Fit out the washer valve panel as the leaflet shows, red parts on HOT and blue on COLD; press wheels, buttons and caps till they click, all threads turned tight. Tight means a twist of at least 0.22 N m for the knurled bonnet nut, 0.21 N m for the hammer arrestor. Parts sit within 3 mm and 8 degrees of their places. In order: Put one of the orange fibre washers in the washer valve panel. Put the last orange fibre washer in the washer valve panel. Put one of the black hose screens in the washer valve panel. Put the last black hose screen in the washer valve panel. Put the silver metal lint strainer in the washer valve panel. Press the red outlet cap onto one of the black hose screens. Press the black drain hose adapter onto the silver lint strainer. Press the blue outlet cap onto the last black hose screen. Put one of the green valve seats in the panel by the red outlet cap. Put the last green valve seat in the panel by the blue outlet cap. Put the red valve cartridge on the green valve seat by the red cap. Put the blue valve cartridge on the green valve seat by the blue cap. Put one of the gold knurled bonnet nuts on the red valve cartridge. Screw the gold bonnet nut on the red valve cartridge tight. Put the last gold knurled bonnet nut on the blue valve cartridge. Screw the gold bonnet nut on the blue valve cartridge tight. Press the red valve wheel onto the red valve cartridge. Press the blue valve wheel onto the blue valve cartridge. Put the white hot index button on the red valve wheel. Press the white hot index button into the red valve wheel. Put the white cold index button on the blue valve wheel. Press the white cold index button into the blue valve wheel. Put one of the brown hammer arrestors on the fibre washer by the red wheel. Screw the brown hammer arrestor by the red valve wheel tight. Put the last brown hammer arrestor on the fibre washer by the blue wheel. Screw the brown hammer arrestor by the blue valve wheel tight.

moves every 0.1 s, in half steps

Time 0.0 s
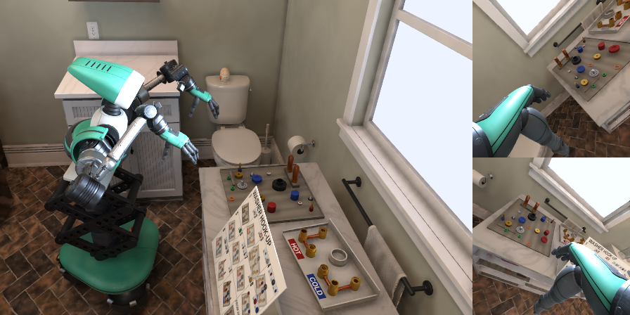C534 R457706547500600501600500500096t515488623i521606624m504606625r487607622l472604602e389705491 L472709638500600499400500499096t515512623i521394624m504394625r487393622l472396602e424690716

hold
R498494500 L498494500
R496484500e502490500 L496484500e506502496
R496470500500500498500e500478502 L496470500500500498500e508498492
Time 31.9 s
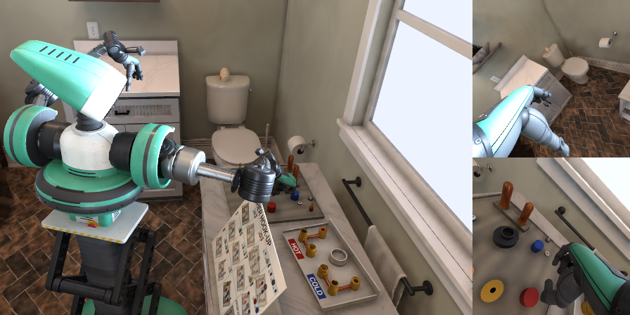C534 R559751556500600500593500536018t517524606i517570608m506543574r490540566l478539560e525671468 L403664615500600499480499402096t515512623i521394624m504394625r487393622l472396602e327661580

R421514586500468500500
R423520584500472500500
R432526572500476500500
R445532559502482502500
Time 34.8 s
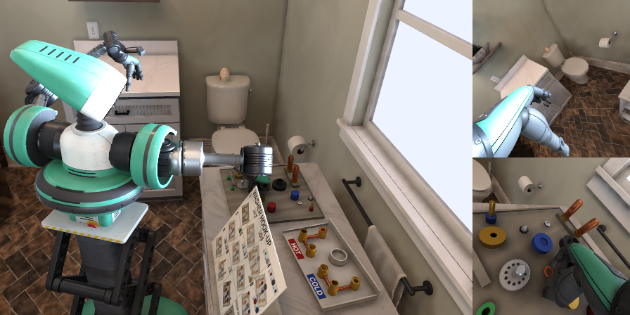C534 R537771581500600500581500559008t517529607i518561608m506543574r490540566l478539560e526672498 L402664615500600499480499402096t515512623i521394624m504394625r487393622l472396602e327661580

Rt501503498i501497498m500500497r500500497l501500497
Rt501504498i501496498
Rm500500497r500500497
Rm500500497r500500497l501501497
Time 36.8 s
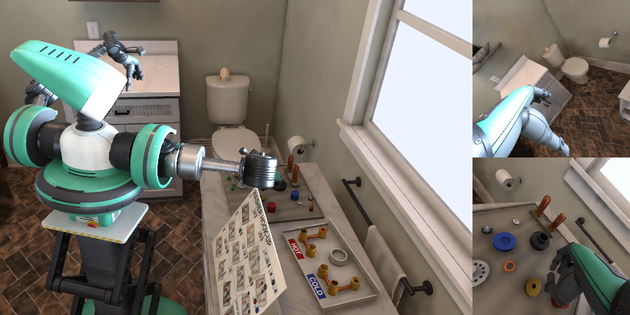C534 R547756568500600500588500548002t518535606i518559608m506544574r490540566l479539560e527669480 L403664615500600499480499402096t515512623i521394624m504394625r487393622l472396602e327661580

R481484523t500487500i499513500
R472488533500496500500t499491500i499508500
R468498538500496500500
R466508540500496500500
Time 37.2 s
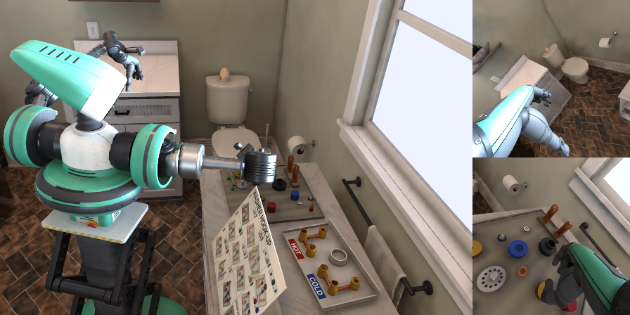C534 R541755576500600500587500550018t517524606i517570608m506544574r490540566l479539560e527669485 L402664615500600499480499402096t515512623i521394624m504394625r487393622l472396602e327661580

R468516536500494500500
R474520529
R483522521500498500500
R487522513500498500500
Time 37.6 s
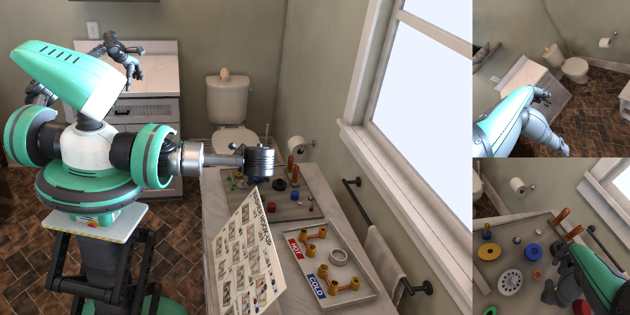C534 R536760582500600500585500552018t517524606i517570608m506544574r490540566l479539560e527670494 L403664615500600499480499402096t515512623i521394624m504394625r487393622l472396602e327661580

R494520508
R498514504
hold
hold
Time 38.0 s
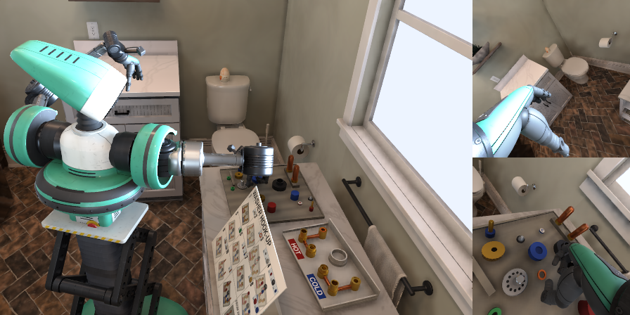C534 R535762583500600500585500553018t517524606i517570608m506544574r490540566l479539560e526671496 L403664615500600499480499402096t515512623i521394624m504394625r487393622l472396602e327661580

hold
hold
R500520500
R498540500
R498544500
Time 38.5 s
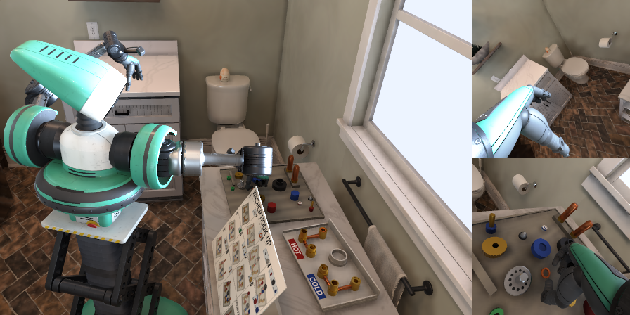C534 R535768582500600499585500553018t517524606i517570608m506544574r490540566l479539560e526672498 L403664615500600499480499402096t515512623i521394624m504394625r487393622l472396602e327661580

R500534500
R500518498
hold
hold
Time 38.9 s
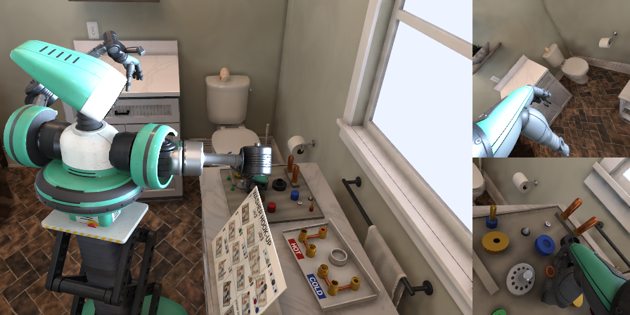C534 R535771582500600500585500553018t517524606i517570607m506544574r490540566l479539560e525674500 L402664615500600499480499402096t515512623i521394624m504394625r487393622l472396602e327661580

Rt500503500i500498500
Rt501505500i501495500
hold
Ri501496501
R500500500i500496501
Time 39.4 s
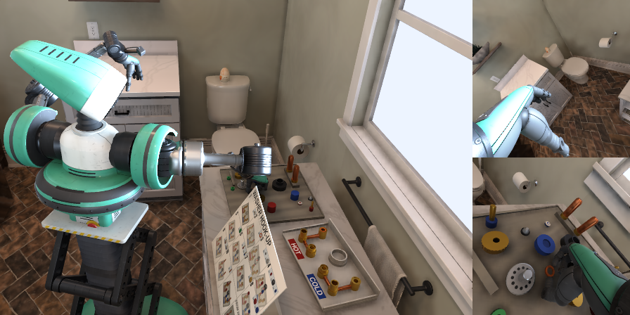C534 R535771582500600500585500553012t518528606i518566607m506544574r490540566l479539560e526674500 L403664615500600499480499402096t515512623i521394624m504394625r487393622l472396602e327661580

Rt500501500i500496501
Rt500502500i500495500
Rt500503500i501495500
Rt500501500i500497500
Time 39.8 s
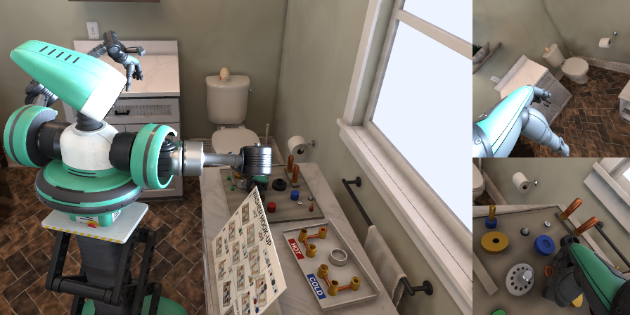C534 R535771582500600500585500553009t518530607i518562608m506544574r490540566l479539560e526674500 L403664615500600499480499402096t515512623i521394624m504394625r487393622l472396602e327661580

Rt500501499i500498499m500500499r500500499l500500499
Rt500503498i500496498m500500497r500500497l501500497
hold
Rt501504499m500500497r500500497
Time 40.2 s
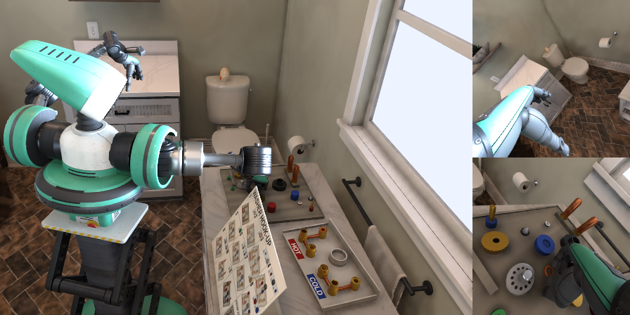C534 R535771582500600500585500553008t517530606i518562608m506544572r490540564l479539558e525674500 L402664615500600499480499402096t515512623i521394624m504394625r487393622l472396602e327661580

Ri501495498m500500497r500500497l501500497
Rm500500497
R502500498m500500497r500500497
R511486487m500500497r500501497l500501498
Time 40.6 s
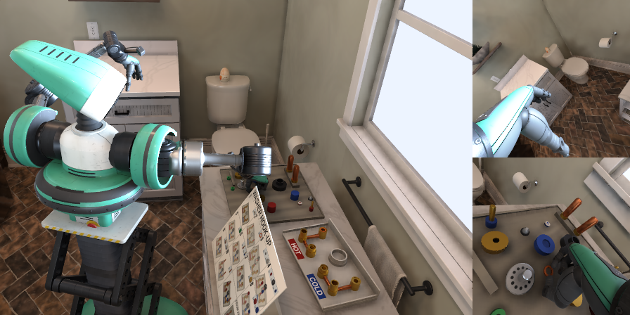C534 R535771582500600500585500553008t518531606i518562608m507544568r491540561l480539555e526674500 L402664615500600499480499402096t515512623i521394624m504394625r487393622l472396602e327661580

R524468471
R541452450500506500500t500503498m500501498
R554446433500514500500r499501499l500501499
R560444423500518500500m500500499r499502499
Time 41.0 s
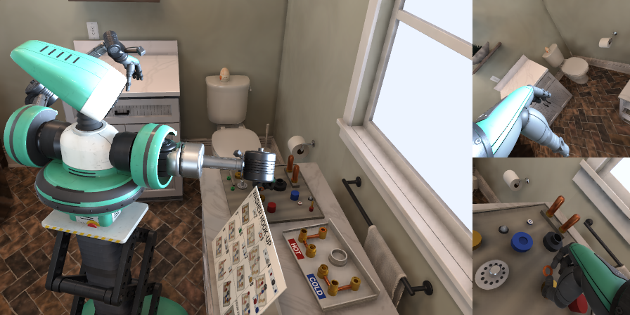C534 R543762572500600500587500548008t518531607i518562608m507545566r490541559l479540553e527671486 L403664615500600499480499402096t515512623i521394624m504394625r487393622l472396602e327661580

R561448417500520500500
R561454413500522500500
R563458411500524500500e480498417
R563466409500524500500m500500499e480502421
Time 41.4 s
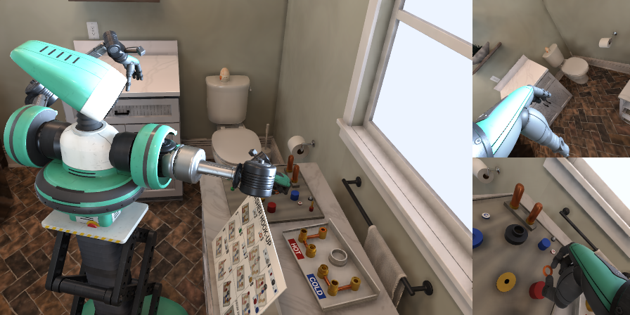C534 R557751553500600500594500533008t518531607i518562608m507544565r490542558l479541553e524668467 L403664615500600499480499402096t515512623i521394624m504394625r487393622l472396602e327661580

R563472407500524500500e478502429
R563476405500526500500e473500436
R561482403498526500500
R559488401498524500500
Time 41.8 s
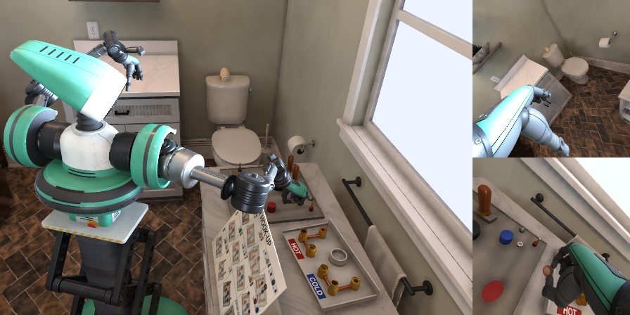C534 R571746532500600500599500515008t518531607i518562608m507544564r490542558l479541553e519669452 L403664615500600499480499402096t515512623i521394624m504394625r487393622l472396602e327661580

R559492401500526500500
R559496401500526500500e478502465
R560498399498526500500e478504467
R558502399498526500500
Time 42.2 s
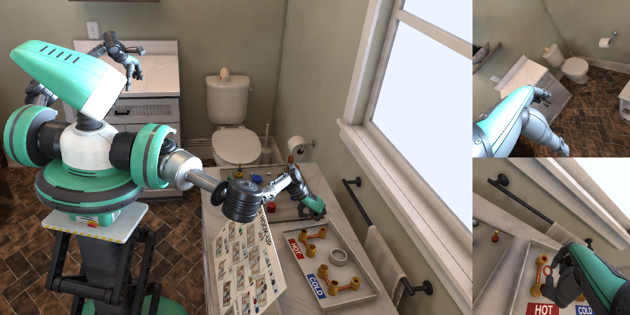C534 R584745510500600500600500495008t518531607i518562608m507544564r490542558l479541553e513669444 L403664615500600499480499402096t515512623i521394624m504394625r487393622l472396602e327661580

R558506399500524500500
R558508399500524498500
R556510399500524498500
R556514399500524500500e498508498
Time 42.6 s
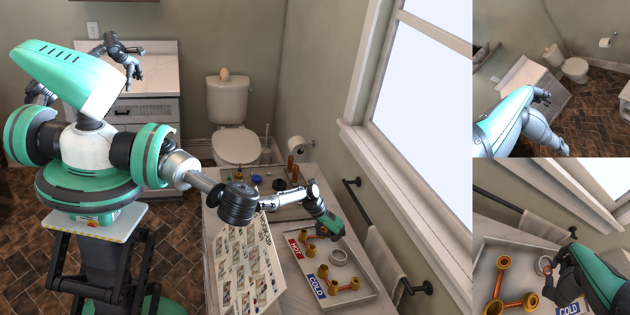C534 R596747488500600500597500477008t518531607i518562608m507544564r490542558l479541553e511668441 L403664615500600499480499402096t515512623i521394624m504394625r487393622l472396602e327661580

R556516399498522500500e500514502
R553518401498520498500
R549522405500518498500
R542524418500512498500
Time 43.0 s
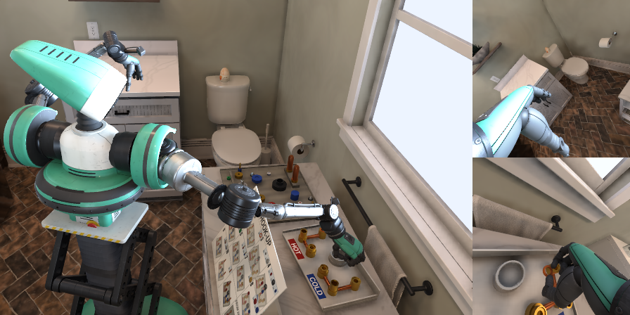C534 R608751465500600500593500462008t518531607i518562608m507544564r490542558l479541553e512671442 L403664615500600499480499402096t515512623i521394624m504394625r487393622l472396602e327661580

R534528436
R520528457
R511526477
R504516492
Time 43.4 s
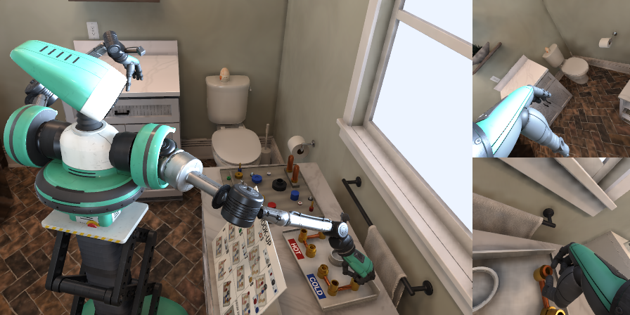C534 R613758455500600500592500460008t518531607i518562608m507544564r490542558l479541553e514674446 L403664615500600499480499402096t515512623i521394624m504394625r487393622l472396602e327661580

hold
R500498500
hold
hold
R500504498
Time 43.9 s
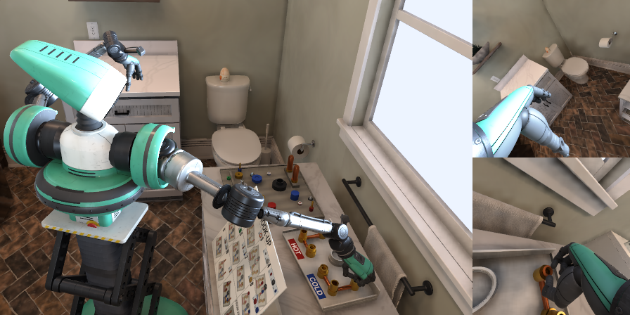C534 R613758455500600500592499460008t518531607i518562608m507544564r490542558l479541553e515674446 L403664615500600499480499402096t515512623i521394624m504394625r487393622l472396602e327661580

R500506498
R500508498
R500510498
R500508500t499502499i500498499
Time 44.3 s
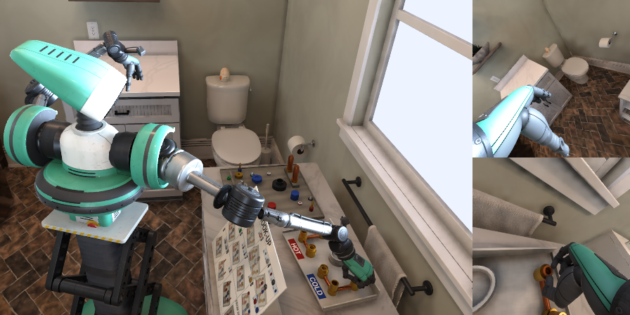C534 R613760454500600500592499460008t518531607i518562608m507544564r490542558l479541553e515675447 L403664615500600499480499402096t515512623i521394624m504394625r487393622l472396602e327661580

Rt501500500i500499500
Rt500499500i500501500
Rt500498500i500502500
Rt500496500i500504500m500500501r500500501l500500501
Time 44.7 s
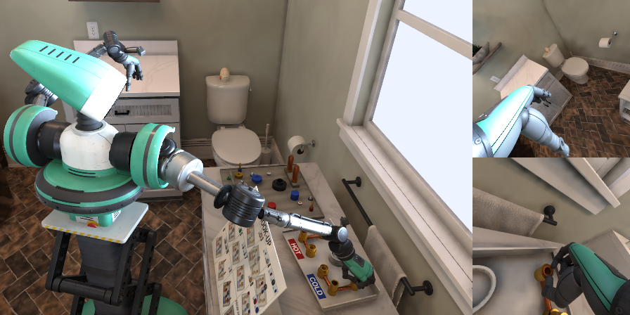C534 R613760454500600500592499460009t518530607i518563608m507544564r490542558l479541553e515675447 L403664615500600499480499402096t515512623i521394624m504394625r487393622l472396602e327661580

Rt499494501i499507500m500499505r500499504l500500503
Rt499496500m500500506r500499505
Rm500500506r500500504l500500503
Rm500500505r500500502
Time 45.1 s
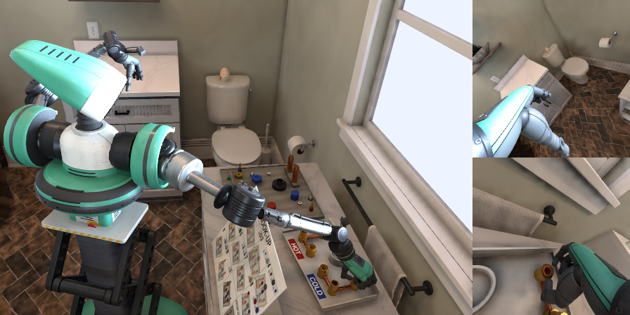C534 R613761454500600500592499460017t517525607i517569608m507544570r490541562l478541556e515675447 L403664615500600499480499402096t515512623i521394624m504394625r487393622l472396602e327661580

Rm500500504r500500502l500500502
hold
Rr500500502
Rl500499501
Rr500499501
Rr500499501
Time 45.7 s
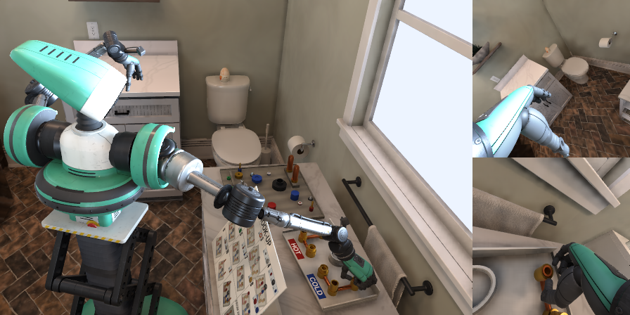C534 R613761454500600500592499460017t517525607i517570608m507544574r490541565l478540558e515675447 L403664615500600499480499402096t515512623i521394624m504394625r487393622l472396602e327661580

R500490500l501499501
R500476500
R498468500
R498470500
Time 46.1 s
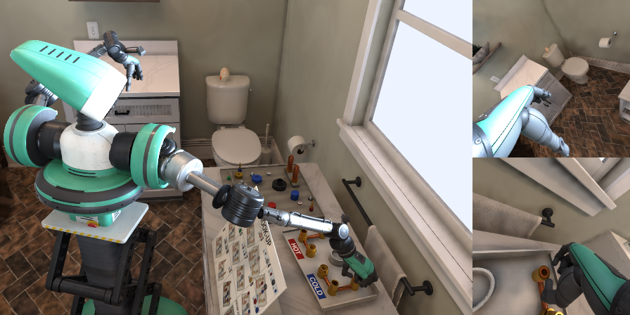C534 R613756454501600500592499460017t517525607i517570608m507544574r490540566l479539559e514673445 L403664615500600499480499402096t515512623i521394624m504394625r487393622l472396602e327661580

R500478500
R500490500
hold
hold
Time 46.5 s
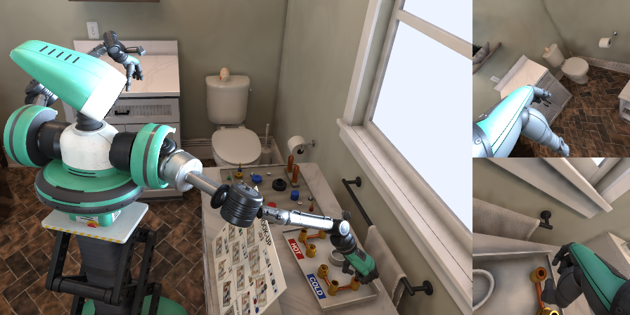C534 R613754454500600500592499460017t517525607i517570608m507544574r490540566l479539559e514672444 L403664615500600499480499402096t515512623i521394624m504394625r487393622l472396602e327661580

hold
Rt500499501i500501502
Rt500494508i498508510
Rt500481516i498522516
Rt500470516i499529514
Rt501471509i501523506
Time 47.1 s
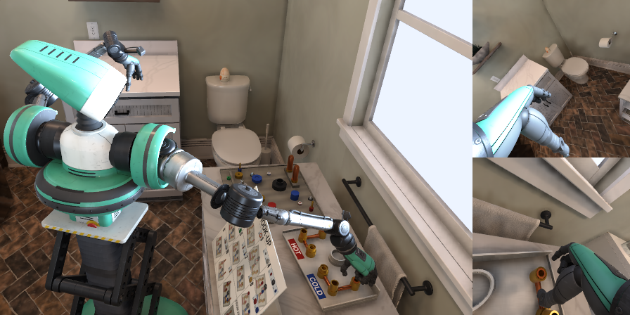C534 R613754454500600500592499460055t517501625i515597626m507544574r490540566l479539559e514672444 L403664615500600499480499402096t515512623i521394624m504394625r487393622l472396602e327661580

Rt498481501i501514499
Rt498492498
hold
hold
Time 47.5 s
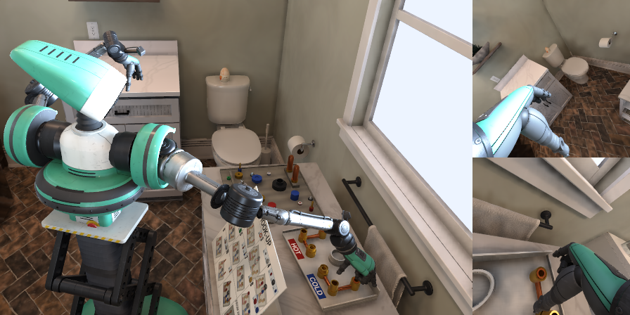C534 R613754454500600500592499460070t516488623i515603625m507544574r490540566l479539559e514672444 L403664615500600499480499402096t515512623i521394624m504394625r487393622l472396602e327661580

hold
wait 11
R493492522t500509501i500496501
R483484547t500514501i500491501
R472480573t500516501i500488500
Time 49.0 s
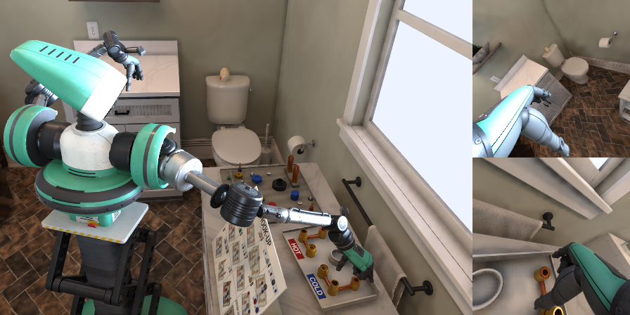C534 R611752459501600500592499460060t516496624i516597626m507544574r490540566l479539559e513671444 L403664615500600499480499402096t515512623i521394624m504394625r487393622l472396602e327661580

R463478590t499513500e498494496
R460478602500492502500t500514500
R460478604500482502500t500514500i500495499
R458480606500474502500t500513500i499489500
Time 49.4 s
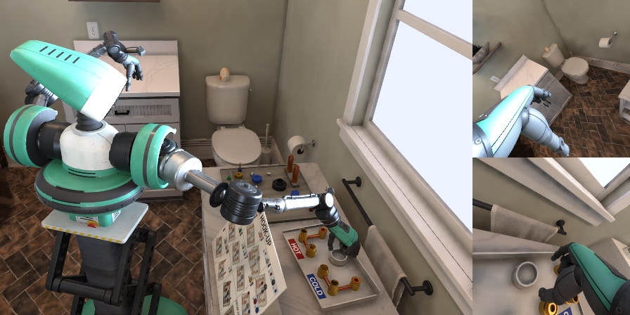C534 R603747481500600499594499466039t515513624i516589625m507544574r490540566l479539559e513669443 L403664615500600499480499402096t515512623i521394624m504394625r487393622l472396602e327661580

R456480606500468500500t500510500i500486500
R456482606500466500500t500508500i500487500
R456482606502464502500t500506500i500488500e507504510
R456484606502462502500t500500499i500497500
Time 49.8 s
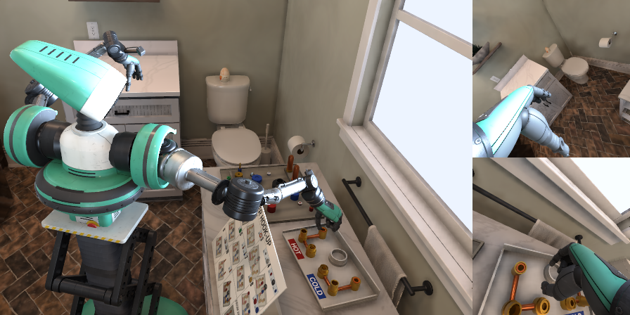C534 R594743504500600499600500491020t515524624i515573625m507544574r490540566l479539559e515668445 L402664615500600499480499402096t515512623i521394624m504394625r487393622l472396602e327661580

R454486604502460500500t500505499i500494499m500500497r500500497l500500498
R452488604500460500500t500501500i500497500m500500501r500500501l500500501
R452486604500460500500t500502500i500496500m499500500r500500499l501500500
R450490603500460502500t500498501i500501501m500500502r500500502l500500501
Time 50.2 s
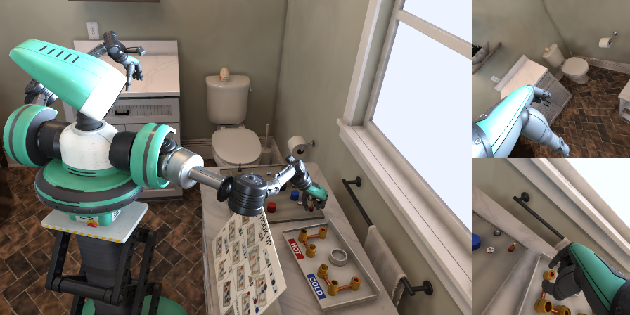C534 R583740527501600499598500521015t515526624i515568625m506544574r490540566l479539559e518667451 L403664615500600499480499402096t515512623i521394624m504394625r487393622l472396602e327661580

R450492603502462502500t500501500i500498500e518506535
R448494603502462500500t500506499i500494499m500500498r500500498l500500498
R446496601500462500500t500501500i500499500m500500501r500500501l501500500
R445498599500464500500m500500501r500500501
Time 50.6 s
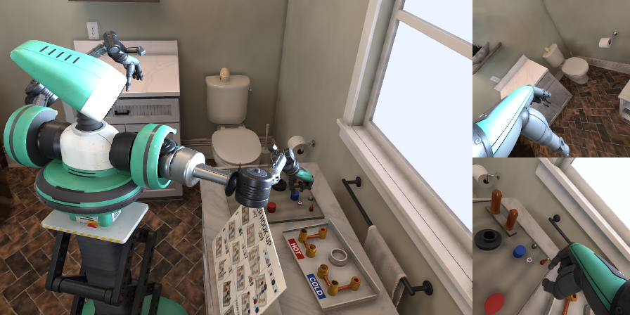C534 R572739550500600499587500549010t515529624i515565625m506544573r490540565l479539558e522668460 L403664615500600499480499402096t515512623i521394624m504394625r487393622l472396602e327661580

R443502597500466500500t500497501r500500501l500500501
R439506597502468500500
R439508595502472500500
R437512593500484500500
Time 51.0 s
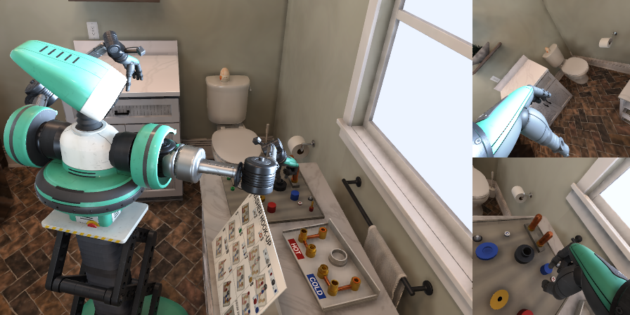C534 R559740571500600500573500568015t515526625i515567626m507544575r490540566l479539559e526668474 L403664615500600499480499402096t515512623i521394624m504394625r487393622l472396602e327661580

R435516593500494500500
R433522591
R431526588
R435532585e491506594
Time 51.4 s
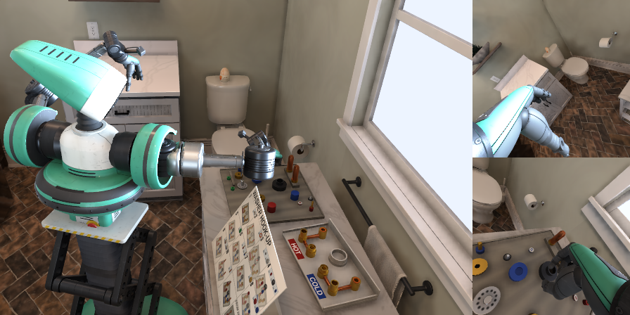C534 R544745591500600499571500570015t515526625i515567626m507544575r490540566l478539559e527669493 L403664615500600499480499402096t515512623i521394624m504394625r487393622l472396602e327661580

R440536579
R452538570
R465540554
R480538533
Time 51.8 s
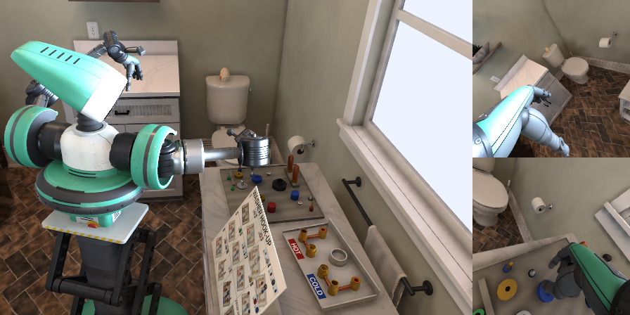C534 R534754607500600499571500570015t515526625i515568626m507544575r490540566l478539559e523672511 L402664615500600499480499402096t515512623i521394624m504394625r487393622l472396602e327661580

R491530518
R498516506
hold
R500500500
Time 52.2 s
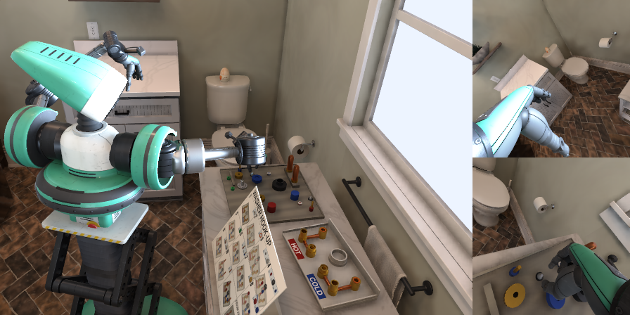C534 R532758609500600500571500570015t515526625i515567626m507544575r490540566l478539559e521674515 L403664615500600499480499402096t515512623i521394624m504394625r487393622l472396602e327661580

hold
R500502498
R500516498
R498530498t500504500i500497500
R498534498t500504499i500497499m500500499
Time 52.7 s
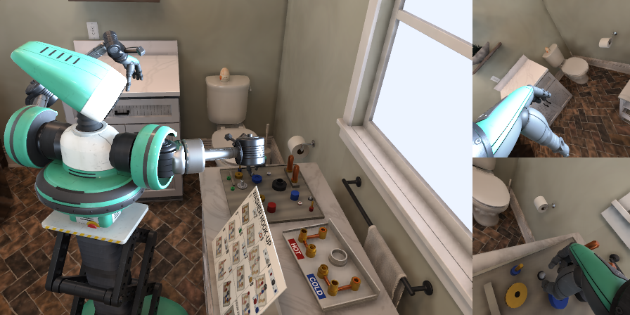C534 R532762609500600500571500570014t515527625i515567626m507544575r490540566l478539559e521675515 L403664615500600499480499402096t515512623i521394624m504394625r487393622l472396602e327661580

R500528500t501509498i501492498m500500498r500500498l500500499
R500516500t500501500i500499500m499500500r499500500l501500500
Rt500504499i500496499m500500499r500500499
Rt500506499i500494499m500500497r500501498l500501498
